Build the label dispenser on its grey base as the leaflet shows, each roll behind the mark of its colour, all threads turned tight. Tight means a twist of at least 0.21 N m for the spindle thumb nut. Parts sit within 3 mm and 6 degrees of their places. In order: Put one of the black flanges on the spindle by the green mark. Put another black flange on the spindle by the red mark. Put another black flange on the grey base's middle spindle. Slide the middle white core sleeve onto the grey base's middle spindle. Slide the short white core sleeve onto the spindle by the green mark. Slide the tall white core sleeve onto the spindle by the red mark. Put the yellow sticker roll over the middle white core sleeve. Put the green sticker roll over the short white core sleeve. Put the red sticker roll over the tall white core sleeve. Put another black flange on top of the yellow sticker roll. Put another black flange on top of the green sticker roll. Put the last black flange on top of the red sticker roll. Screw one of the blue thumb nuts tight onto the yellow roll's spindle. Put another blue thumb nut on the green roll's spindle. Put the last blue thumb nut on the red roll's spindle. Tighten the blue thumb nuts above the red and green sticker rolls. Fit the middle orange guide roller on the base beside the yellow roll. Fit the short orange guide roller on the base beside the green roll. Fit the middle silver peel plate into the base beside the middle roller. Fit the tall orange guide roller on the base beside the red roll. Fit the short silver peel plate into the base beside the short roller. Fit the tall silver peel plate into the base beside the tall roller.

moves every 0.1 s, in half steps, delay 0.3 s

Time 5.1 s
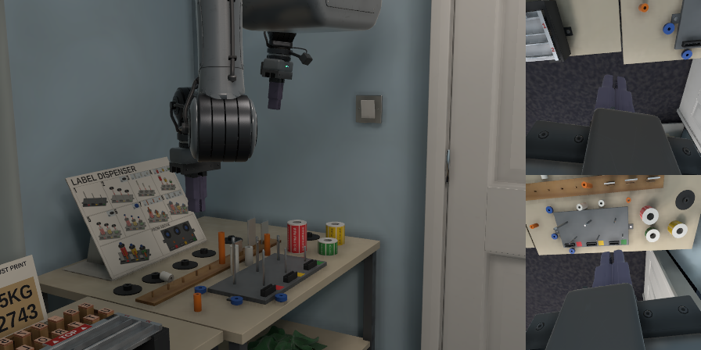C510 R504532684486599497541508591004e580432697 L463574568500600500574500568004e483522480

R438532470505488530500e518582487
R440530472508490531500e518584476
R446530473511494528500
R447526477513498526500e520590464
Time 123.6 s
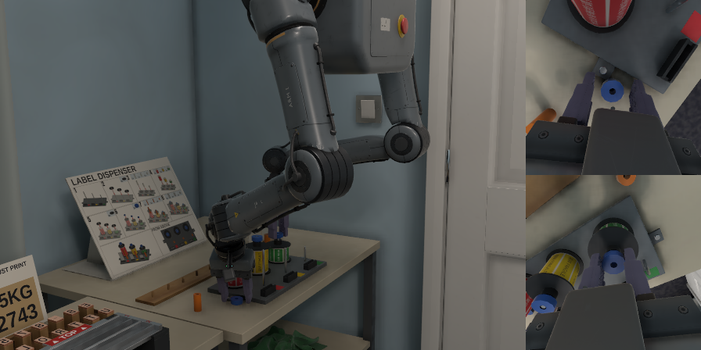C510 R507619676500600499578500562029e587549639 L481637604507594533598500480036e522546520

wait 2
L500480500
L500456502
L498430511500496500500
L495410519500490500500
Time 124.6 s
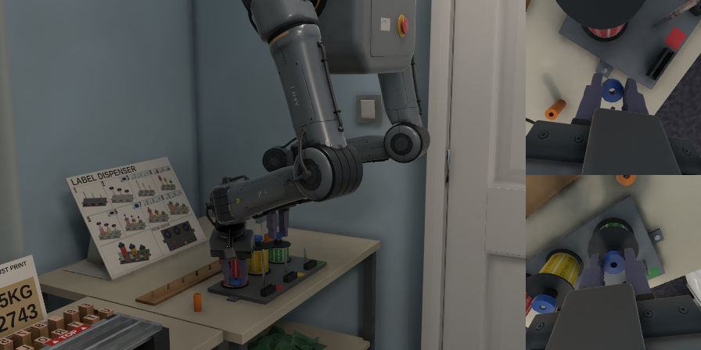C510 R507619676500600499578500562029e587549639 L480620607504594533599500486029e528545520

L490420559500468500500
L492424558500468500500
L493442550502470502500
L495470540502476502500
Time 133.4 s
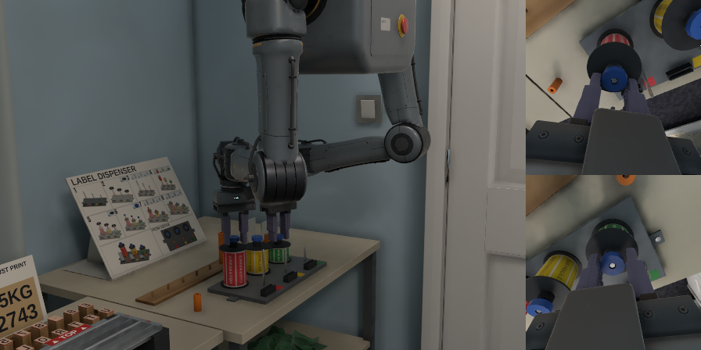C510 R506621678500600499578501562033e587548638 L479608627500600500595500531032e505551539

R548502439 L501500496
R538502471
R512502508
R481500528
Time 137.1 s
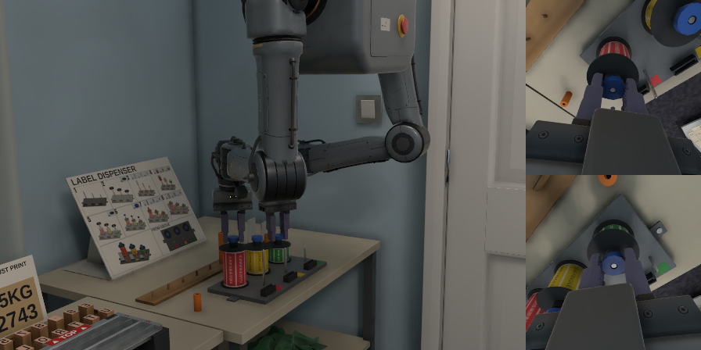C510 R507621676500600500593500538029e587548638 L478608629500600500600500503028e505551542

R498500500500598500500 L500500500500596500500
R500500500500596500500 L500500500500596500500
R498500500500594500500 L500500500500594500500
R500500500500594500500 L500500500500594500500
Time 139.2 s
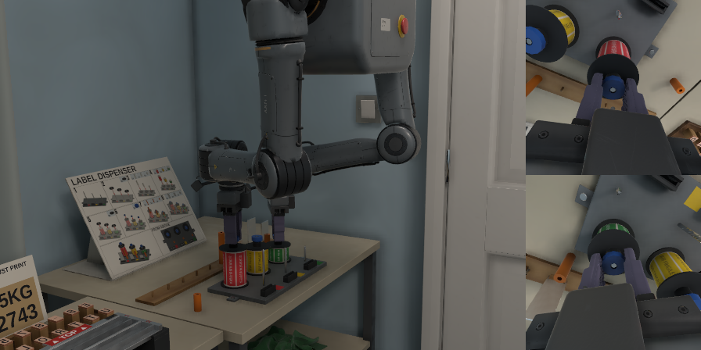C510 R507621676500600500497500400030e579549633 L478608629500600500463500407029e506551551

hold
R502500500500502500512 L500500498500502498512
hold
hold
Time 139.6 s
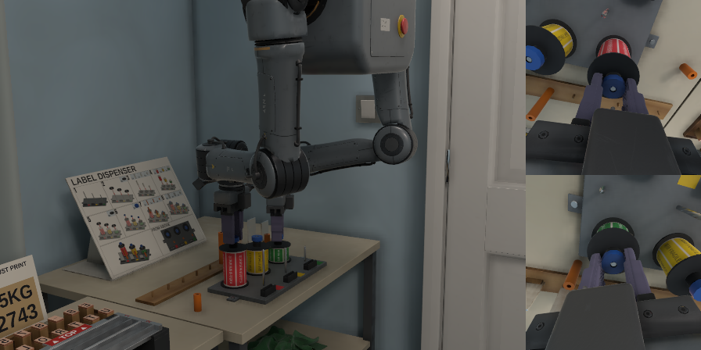C510 R507621676500600500486500401029e579549633 L478608629500600500453500412029e506550552

hold
L500500500500500500500
hold
R498492500 L500498500500476500500
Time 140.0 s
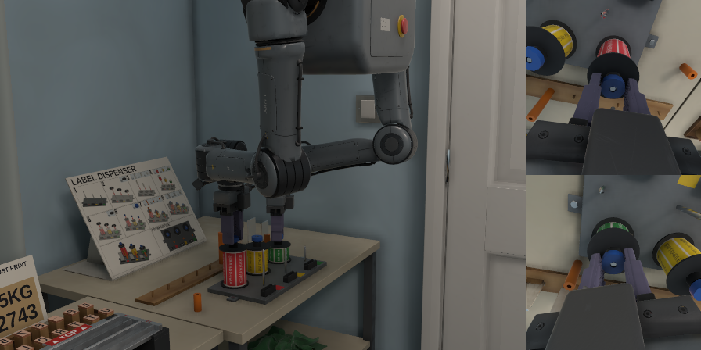C510 R507621676500600500485500401036e579549633 L478608629500600500452500412041e506550552

R498476500 L500492500500436500500
R496468513500490500495 L502482500500432500500
R490470536500476500500 L502468500500462500500
R480482556500466500500 L493462495509478503495
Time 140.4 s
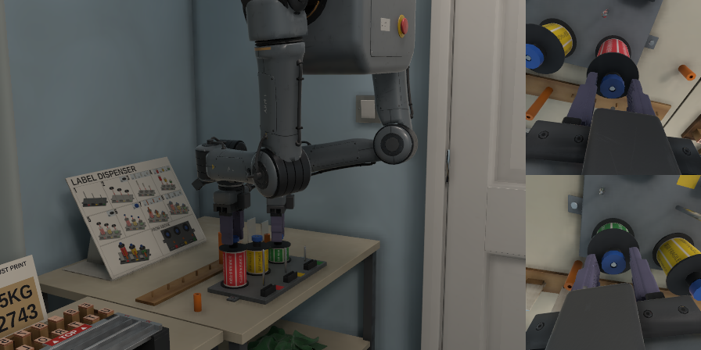C510 R507620676500600500485500401041e580550635 L478608629500600500465500406041e507551551

R474496570500458500500 L483464485523470506500
R473508566500456500500 L477482472532458507500
R478518557500460500500 L476504468537452504500
R482524548500470502500 L476518468537448502500e417480352
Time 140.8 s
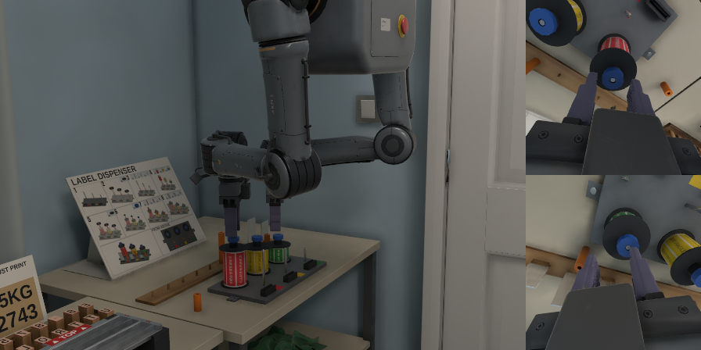C510 R505615683500600500500500400037e579550641 L478602629500600503493503400041e512550550

R490532526500484502500 L471524461530442495500e443470374
R499532506 L471528452524438488500e486472409
R502518502 L473530452520436484500e521480437
L471530450517436481500
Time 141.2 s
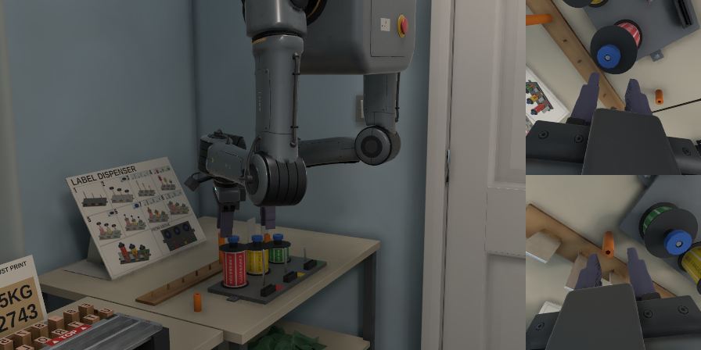C510 R499618696500600499529500404036e569551643 L472601622491596527528528408036e501549523

L471530452516436477500
R500500500 L471530452515438473500
L473530452518442464500
L478534455521448458500
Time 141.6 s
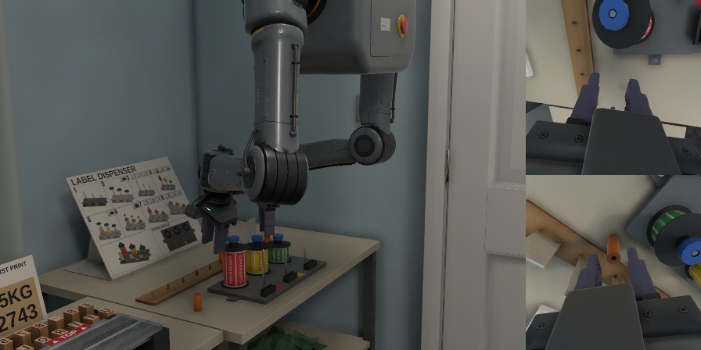C510 R499622697500600500531500405036e566551642 L466608611486592536570535438036e505544509

L483548460521454456500
L487558470516464463500
L493554483508480478500
L497540494503494491500
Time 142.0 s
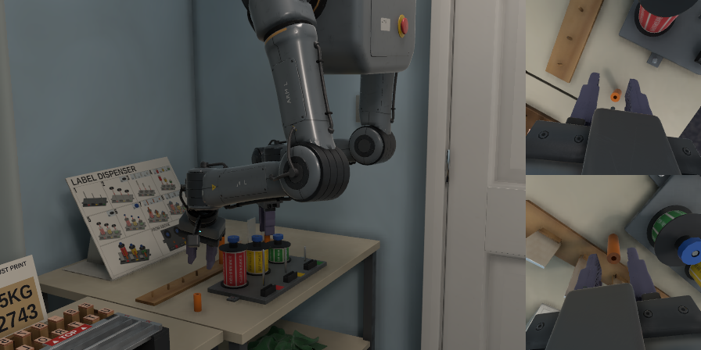C510 R499622697500600500531500405036e566551642 L460614601493590544596518479036e520545515

L500522498
hold
hold
hold
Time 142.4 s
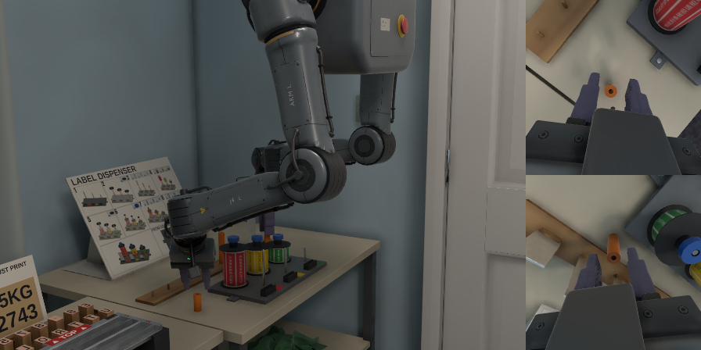C510 R499622697500600500531500405036e566551642 L458626597502586550600500497036e519547520

R500518500 L500518500
R500534500502498500464 L500534500500498500464
R500532498 L500530500
R502520500 L502520500500500500500
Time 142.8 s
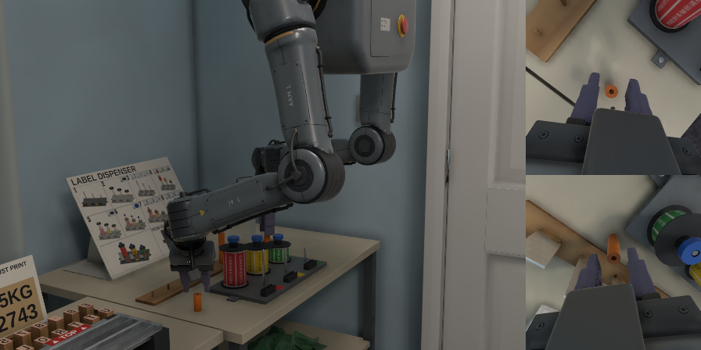C510 R499623697500600500531500405036e566551642 L458627597502587550600500497036e519547520

R500510500 L500510500
R500504500
L500500500
hold
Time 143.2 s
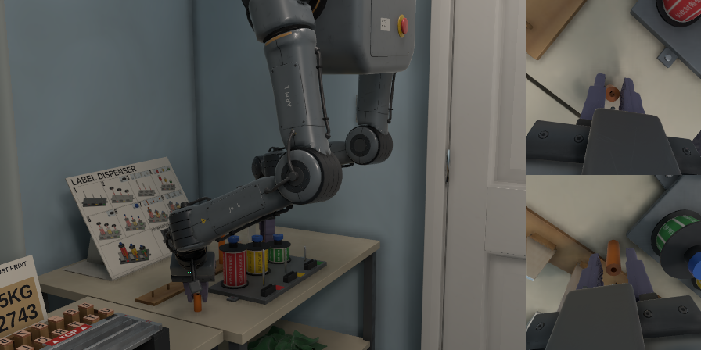C510 R499629697500600501532501405025e564551640 L459633597502587550600500497017e518547521

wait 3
R500482500
R500460500
R501434496
R505416485
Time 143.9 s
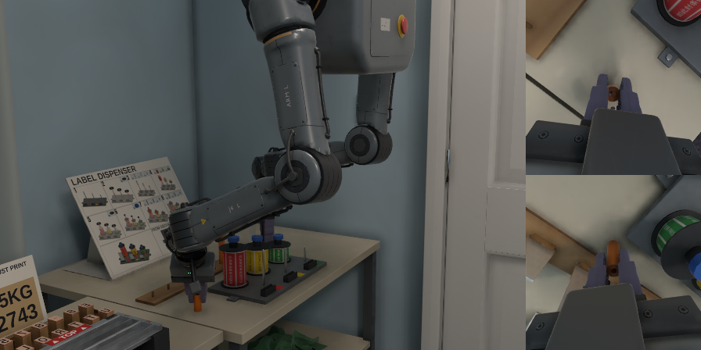C510 R499629697500600500532500405017e564551640 L459633597501587550600500497017e517547520

R511420457498496498500
R518438430498492498500
R521452413500490500500
R524458406500490500500e570488518
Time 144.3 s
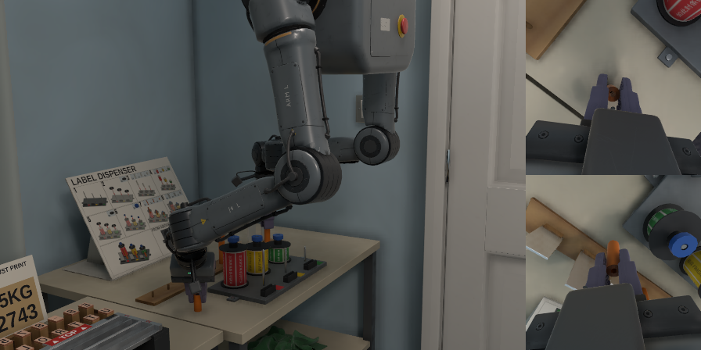C510 R500613694500600501532501405017e575551646 L459633597502587550600500497017e517547521

R522460407498490498500
R522460409498490500500
R522462409498490500500
R522468409498490498500
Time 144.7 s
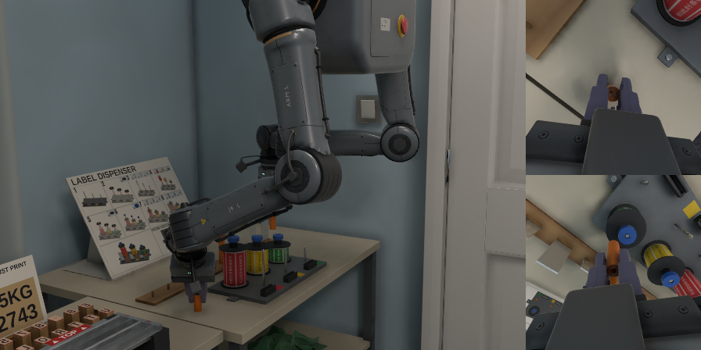C510 R505602675500600501539501408017e590548652 L459633597502587550600500497017e517547520

R519488422500492500500
R515514436500494500500
R509546462
R502564487
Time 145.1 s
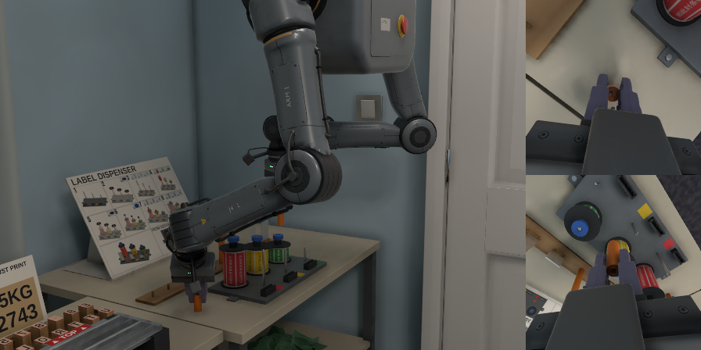C510 R510595656500600501546500411017e597545662 L459633597501587550600500497017e517547520

R498554498
R500534500
R501516504
R500504502
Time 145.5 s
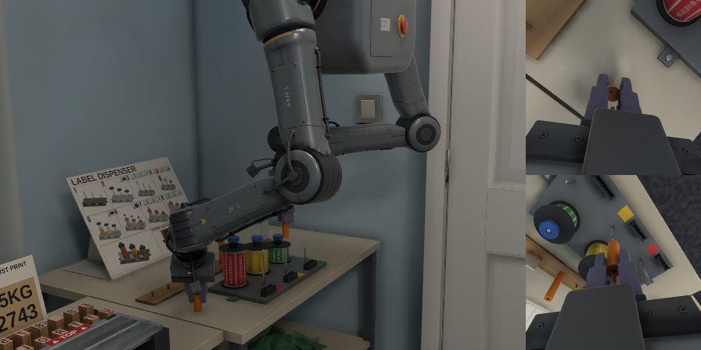C510 R511605649501600500548500412017e598545654 L459633597501587550600500497017e517547520

hold
hold
R500502500
R500504500
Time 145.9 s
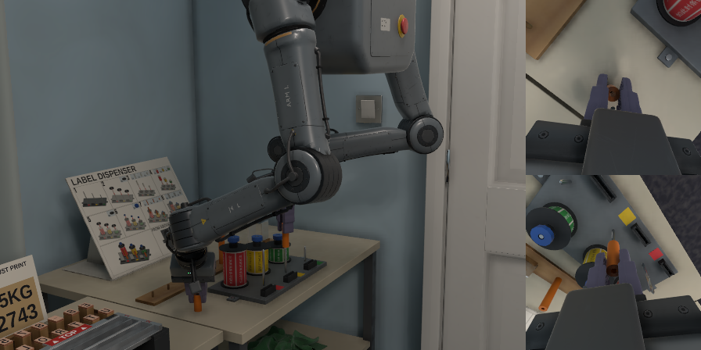C510 R511608649500600500548500412017e598545652 L459633597501587550600500497017e517547520

R500508500
R500512500
R500512500
R500510500
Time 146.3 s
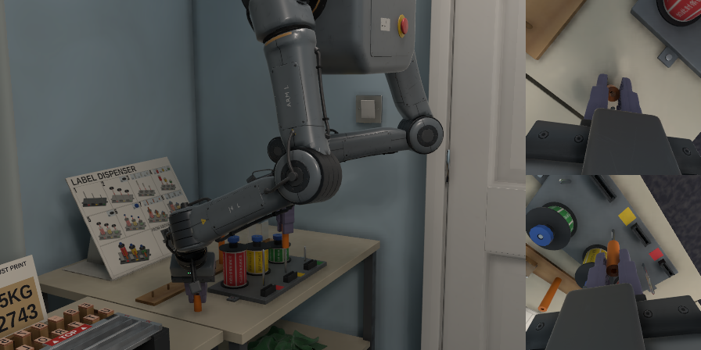C510 R511609649500600500548500412017e598546651 L459633597501587550600500497017e517547520

hold
hold
hold
R500512500
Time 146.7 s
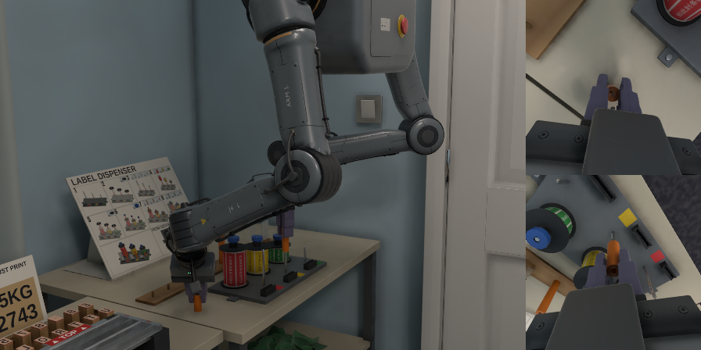C510 R511611649500600500548500412017e598546649 L459633597501587550600500497017e517547520

R500528500
R500546498
R500558500
R500550500
R500534500
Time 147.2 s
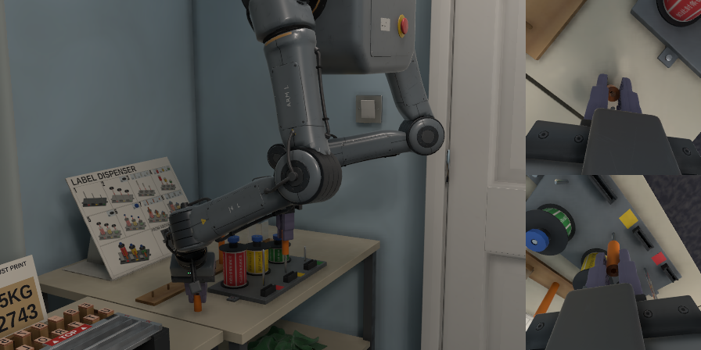C510 R511615649500600500548500412017e597546644 L459633597501587550600500497017e517547520

R500520502
R500512500498500502513
R500506500
R500502500500500500500
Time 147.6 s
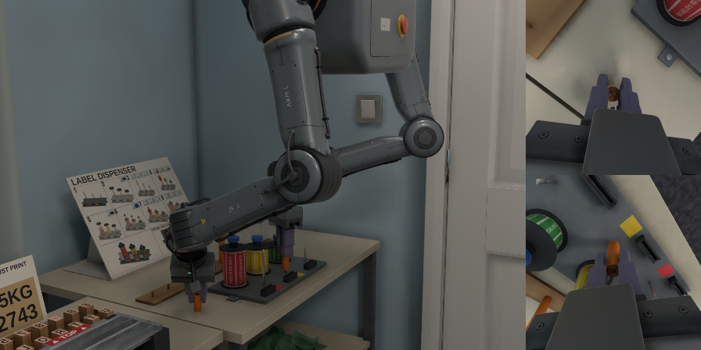C510 R511625649500600500548500412017e595546636 L459633597501587550600500497017e517547520

hold
hold
hold
L500498500
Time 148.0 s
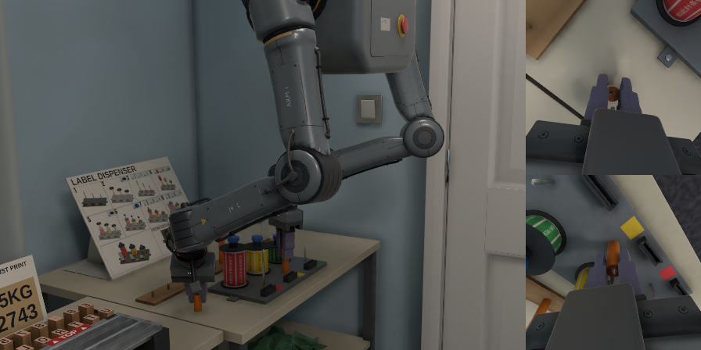C510 R511626649500600500548500412030e595546635 L459633597501587550600500497017e517547521

L500482500
L500458500
L500430500
R500496500 L500406500
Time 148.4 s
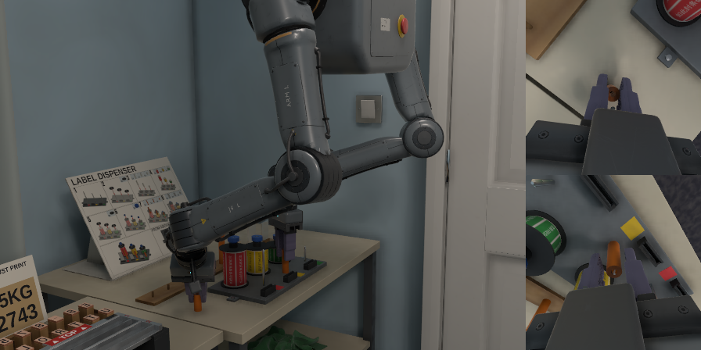C510 R511626649500600500548500412030e595546635 L459632597501587550600500497017e517547520

R500478500 L505398505e511498502
R499458504500498500500 L513404516e506502513
R500438520502488500500 L536424542500504498500e510504523
R497428541502478502510 L552446564e519504529
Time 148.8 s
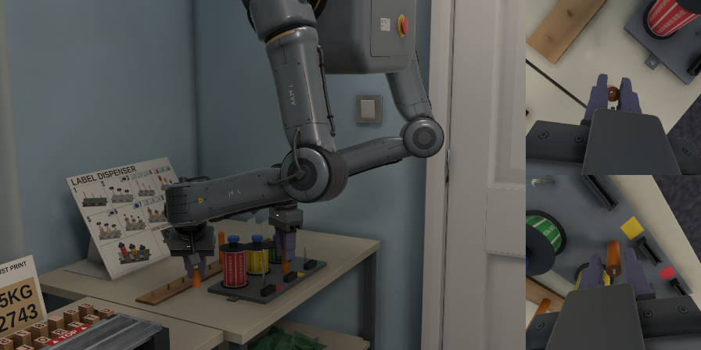C510 R511624649500600500548500412030e595546636 L459612597501587550600500498017e521546519

R497444565502466502500 L565466578500506500500e530500531
R496468580502454502500 L569480579500506500500e535498526
R495484586503448504500 L569484577500504500500
R496490590503448504500 L567482580502504500500
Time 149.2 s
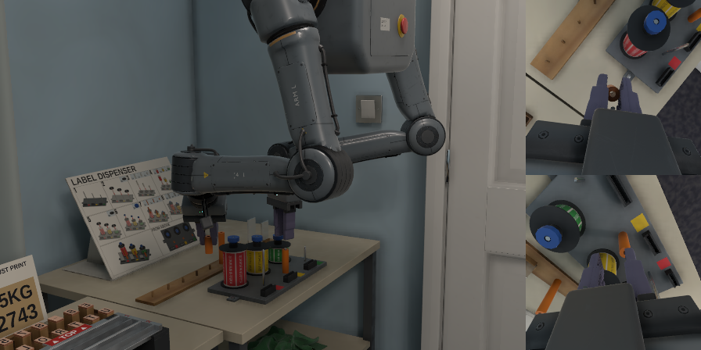C510 R511612656499600501558502419030e598546645 L467600607502587550600500496017e523547523

R494490592504448501500 L569484581502506500500
R492490593506448501500 L567484581500506500500
R492490593507448503500 L567484580500506500500
R494490590505450503500 L569484577
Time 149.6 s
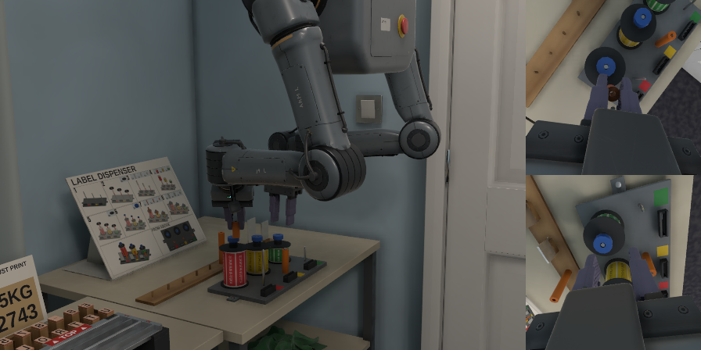C510 R510608677496600502587505451040e592547636 L485596627505587550600500491017e527546527

R494492590506450501500 L571484577502504500500
R494490592508448501500 L569484579500506500500
R496490592508448501500 L569484581500506500500
R496490590506448501500 L569484581502506500500
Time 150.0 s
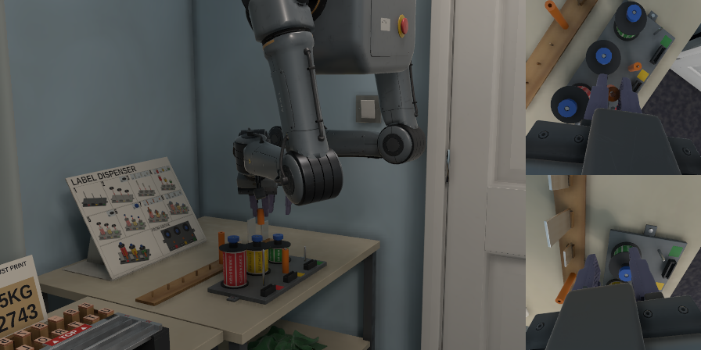C510 R508606695493600504598508483040e583549634 L498593642506587549599500488017e519549528

R494490590506450501500 L569486579502506500500
R493490589508452501500 L569490579500506500500
R496492572508462501500 L564512572500504500500
R498494547506474501500 L553538560
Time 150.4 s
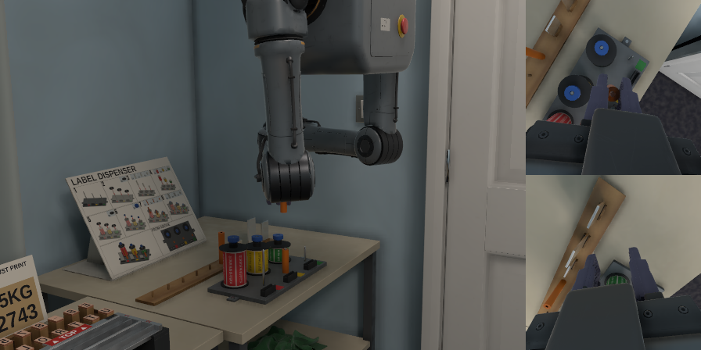C510 R507604718490599506596508528040e566551642 L515589662509587549598500483017e508551545

R500498520502486500500 L530570533500502500500
L510592510
L502598498
L499588496
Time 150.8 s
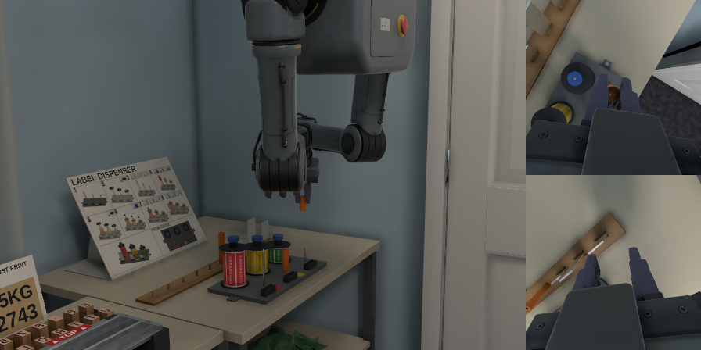C510 R506602729488599507587507548040e561551649 L526597675509587549598501481017e507549559

L498562498
L498536500
L500516498
hold
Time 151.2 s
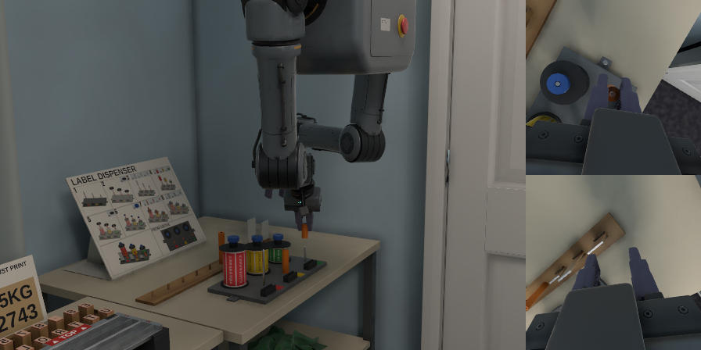C510 R506602729488599507587507548040e561551649 L526615675509587548598500480017e507549560

hold
hold
L500502500
L502506500
L502510500
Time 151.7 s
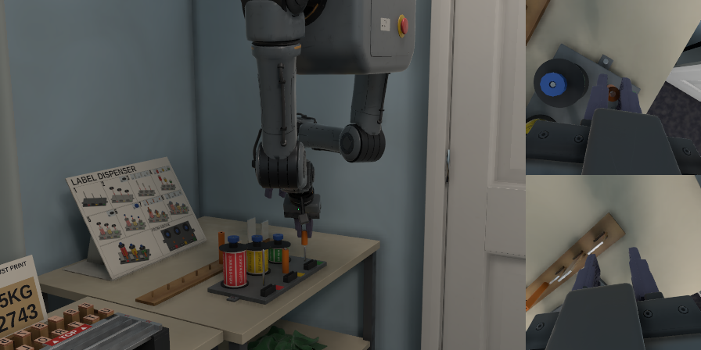C510 R506602729488599507588507548040e561551649 L526618675509587549598500480017e507549561

L500512500
L500512500
L500510500
L500506500
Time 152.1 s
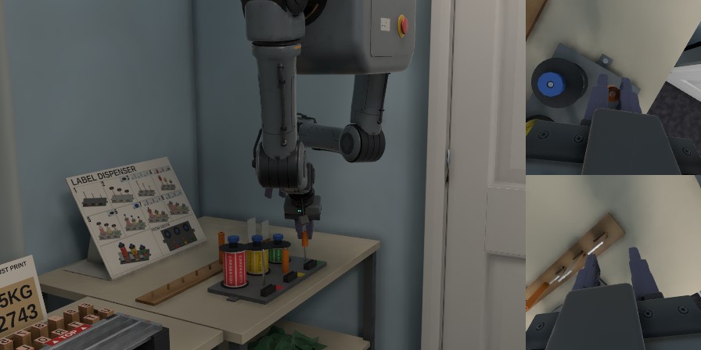C510 R506602729488599507588507548040e561551649 L526619675510587549598500480017e507549562

hold
hold
hold
hold
